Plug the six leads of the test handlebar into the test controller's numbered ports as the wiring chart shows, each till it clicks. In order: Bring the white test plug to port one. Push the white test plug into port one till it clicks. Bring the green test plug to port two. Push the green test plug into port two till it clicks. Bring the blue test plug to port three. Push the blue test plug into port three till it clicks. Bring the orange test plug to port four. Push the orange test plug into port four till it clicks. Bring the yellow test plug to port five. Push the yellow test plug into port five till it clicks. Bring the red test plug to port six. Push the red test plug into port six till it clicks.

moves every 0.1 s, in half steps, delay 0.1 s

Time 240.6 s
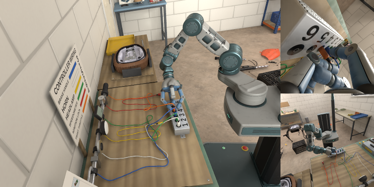C537 R527682451504553415503415447000t500519632i520500657m500481597r480500658e562597509

R499484522500502498500
R498476528502506496500
R498462528509514493500
R499450522515524487500
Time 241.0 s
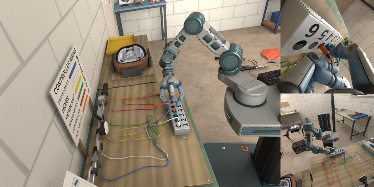C537 R526678456502554416499416446000t500519632i520500657m500481597r480500658e567593510

R497442516519534481500
R495440510523540480500
R484446497526542478500
R473458480526542478500
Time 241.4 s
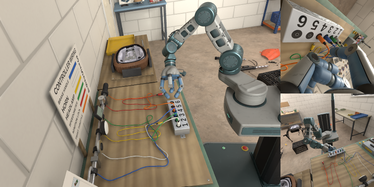C537 R526668459491565424477425438000t500519632i520500657m500481597r480500658e579583505

R457476461526542478500
R447490450526542478500
R442496444526542478500
R440496440526544478500
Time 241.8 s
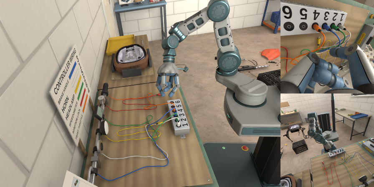C537 R516662452482581444443446438000t500519632i520500657m500481597r480500658e585575489

R440498442526544478500
R444504444526544478500
R455518455527544480500
R468532466527544480500
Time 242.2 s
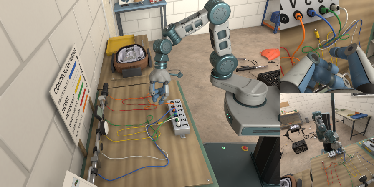C537 R503663441483592466418467453000t500519632i520500657m500481597r480500658e577575477

R483548481528544478500
R491560491526542478500
R496564496525540480500
R498560496523538482500
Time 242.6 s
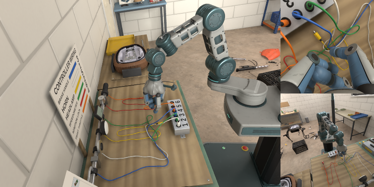C537 R500673438491599487403489477000t500519632i520500657m500481597r480500658e566578465

R500546498519528485500
R500530498513518491500
R500514500
R500504500502502498500
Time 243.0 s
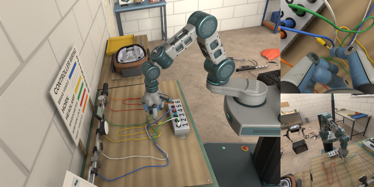C537 R500681437499600499400499494000t500519632i520500657m500481597r480500658e559580460

hold
R500500500
hold
Ri494500500r506500500
hold
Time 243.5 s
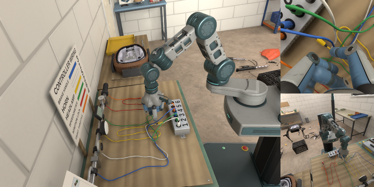C537 R500682437500600500400500495000t500519632i520500657m500481597r480500658e559581459

Ri494500500r506500500
Ri494500500r506500500
Ri494500500r505500500
hold
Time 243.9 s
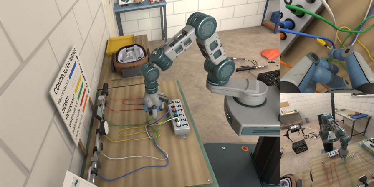C537 R500682437500600500400500495000t500519632i514500658m500481597r486500658e559581459

hold
hold
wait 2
R506508500500498500500
R512516501500494500500
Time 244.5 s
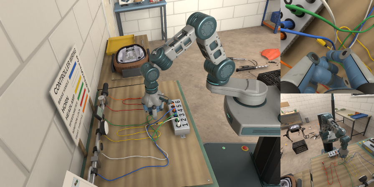C537 R500682437500600500400500495000t500519632i509500658m500481597r490500658e559581459

R518528501500490500500
R522534501500490500500
R520534501500492500500
R514528503
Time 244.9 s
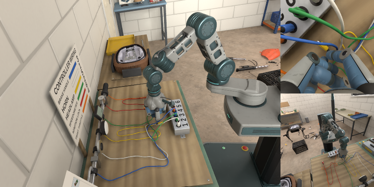C537 R504688437500600500401500489000t500519632i509500658m500481597r490500658e559581459

R508520501500498500500
R504512500e500506506
R502506500
hold
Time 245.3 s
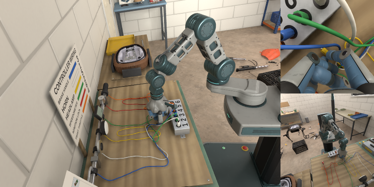C537 R506692438500600500401500487000t500519632i509500658m500481597r490500658e558582459

hold
hold
hold
hold
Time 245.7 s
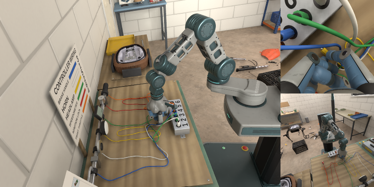C537 R506692438500600500401500487000t500519632i509500658m500481597r490500658e558582459

Ri506500500r494500500
hold
Ri506500500r494500500
Ri506500500r494500500
Ri506500500
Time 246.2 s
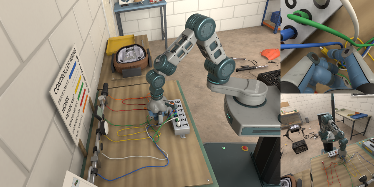C537 R506692438500600500401500487000t500519632i515500657m500481597r484500658e558582459

hold
hold
hold
hold
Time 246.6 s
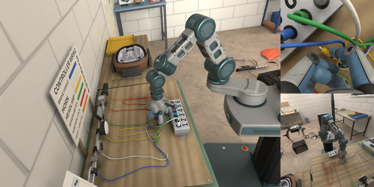C537 R506692438500600500401500487000t500519632i520500657m500481597r481500658e558582459

R500502500
R500506500
R500512500
R500514500
R500512500
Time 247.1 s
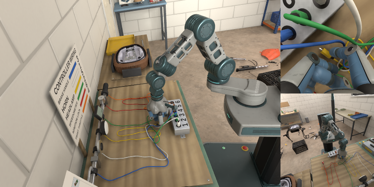C537 R506694438500600500401500487000t500519632i520500657m500481597r481500658e557583459

R500508500
hold
R500502500
hold
hold
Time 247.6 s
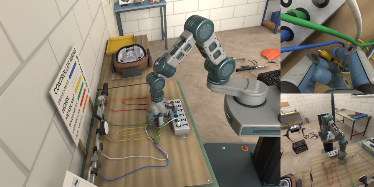C537 R506695438500600500401500487000t500519632i520500657m500481597r481500658e556583459

hold
Ri494500500r506500500
hold
Ri494500500r506500500
Ri495500500r504500500
Ri494500500r507500499
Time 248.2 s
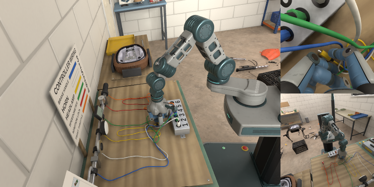C537 R506695438500600500401500487000t500519632i515500658m500481597r485500658e556583459

Ri494500500r509500498
Ri493500499r510500496
Ri490500496r512500494
Ri487500494
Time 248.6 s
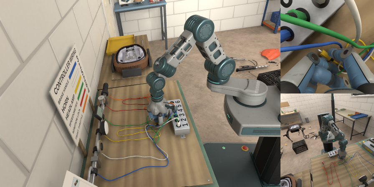C537 R506695438500600500401500487000t500519632i515500660m500481597r487500659e556583459

Ri488500494r510500494
hold
hold
R500500500
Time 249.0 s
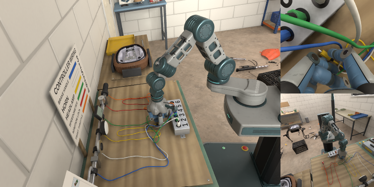C537 R506695438500600500401500487000t500519632i514500660m500481597r486500659e556583459

R500494500
R500486500
R500476500
R500472500
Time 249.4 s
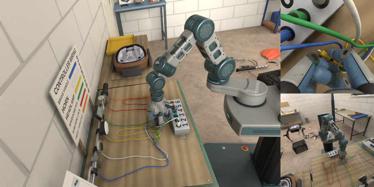C537 R506693438500600500401500487000t500519632i514500660m500481597r486500659e558582459

R500474500
R500484500
hold
hold
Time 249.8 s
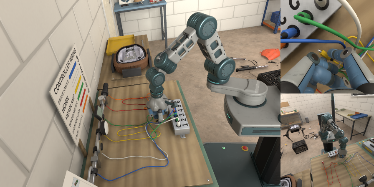C537 R506689438500600500401500487000t500519632i514500660m500481597r486500659e560581460

hold
hold
R500488500500496500500
R502474500500492500500
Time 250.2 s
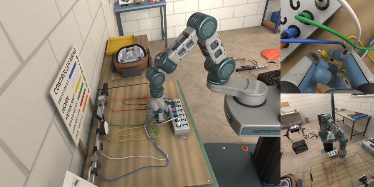C537 R506689438500600500401500487000t500519632i514500660m500481597r486500659e560581460

R506454500500486502500
R510438501500482500500
R512426501500480500500
R512422503500478500500
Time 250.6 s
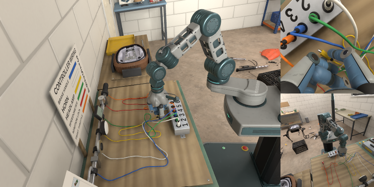C537 R507678438500600500403500476000t500519632i514500660m500481597r486500659e567578463

R513428511500478500500
R518440523500478498500
R527464546500478498500
R535486569500478498500
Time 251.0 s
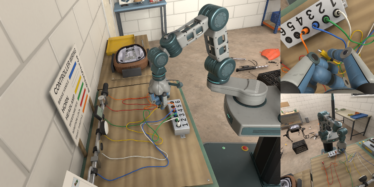C537 R511664441499600500408499461000t500519632i514500660m500481597r486500659e576575468

R540504587500478498500
R544514591500478500500
R550524586500478500500
R557534574502478500500
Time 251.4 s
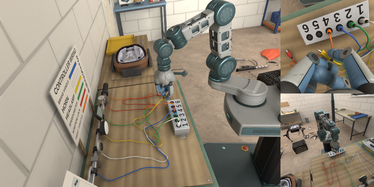C537 R520665459499600500416499446000t500519632i514500660m500481597r486500659e586574477

R560544558502478498500
R561550546500478498500
R552552534500478500500
R538550525500480500500
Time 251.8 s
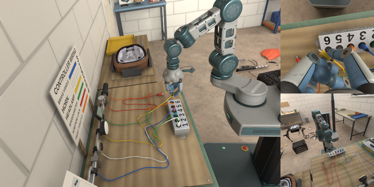C537 R532675470500600500426500433000t500519632i514500660m500481597r486500659e594574482

R521538511500486500500
R510524505500492500500
R504510500500496500500
hold
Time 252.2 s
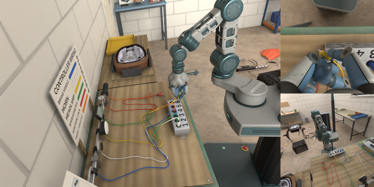C537 R537682473500600500432500426000t500519632i514500660m500481597r486500659e594574483

hold
R498504500
R498508500502500500500
R498512500504500496500
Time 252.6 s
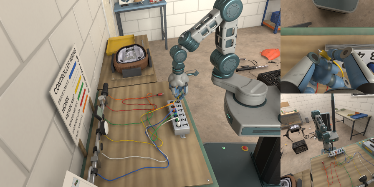C537 R536683473500600500432500426000t500519632i514500660m500481597r486500659e593574483

R500512498509500493500
R498508498517500485500
R496502496523498480500
R494502496526500476500
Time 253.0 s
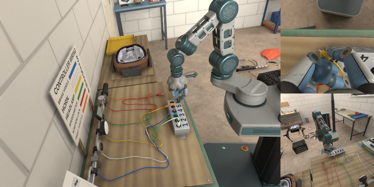C537 R536685473510599511434514427000t500519632i514500660m500481597r486500659e584574478

R496504496528500476500
R496504496530500476500
R496504496530500476500
R498506496528500476500
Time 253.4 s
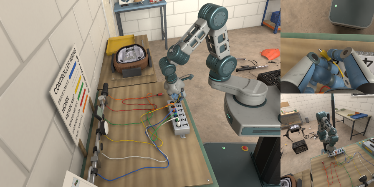C537 R536685472527592529438540432000t500519632i514500659m500481597r486500659e570578467

R498506498525500480500
R500508498517500487500
R500510498509500493500
R500512500i497500498r503500499
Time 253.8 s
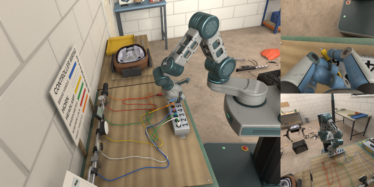C537 R536685472536584540443554438000t500519632i513500659m500481597r486500658e561582459

R500512500i498500498r505500498
Ri499500498r508500497
Ri497500497r512500495
Ri494500496r513500494
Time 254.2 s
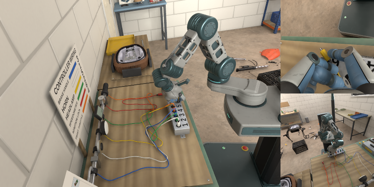C537 R536686472537584540444555438000t500519632i514500658m500481597r485500659e560582459

Ri491500496r514500493
Ri490500497r514500493
R500502500i492500498
R500496500i493500499
